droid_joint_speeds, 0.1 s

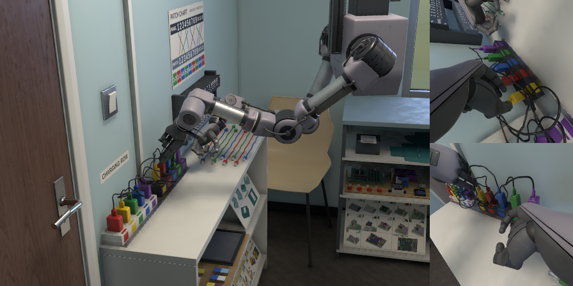R joints 17 -11 94 30 -78 19, 555 -44 78, -15 74 -65, 99 6 -15, 9, tips 15 29 109, 22 63 109, 5 44 74, -11 40 66, -27 38 59. L joints 42 -11 70 19 -81 -107, 704 115 136, 65 11 -75, 11 96 24, 21, tips 19 -28 125, 22 -65 125, 5 -63 129, -11 -32 67, -26 -32 61. Torso joints 457. Base. Camera 561 1787 785, -2 -94 -34, -100 3 -3

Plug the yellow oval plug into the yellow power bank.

[0.00, 0.00, 0.00, 0.00, 0.00, 0.00, 0.90, 0.000, 0.000, 0.000, 0.000, 0.000, 0.000, 0.000, 0.000, 0.000, 0.000, 0.000, 0.000, 0.000, 0.000, 0.000, -0.12, 0.05, 0.32, 0.04, -0.20, 0.04, 0.79, 0.000, 0.000, 0.000, 0.000, 0.000, 0.000, 0.000, 0.000, 0.000, 0.000, 0.000, 0.000, 0.000, 0.000, 0.000, 0.000, 0.000, 0.000, 0.00]
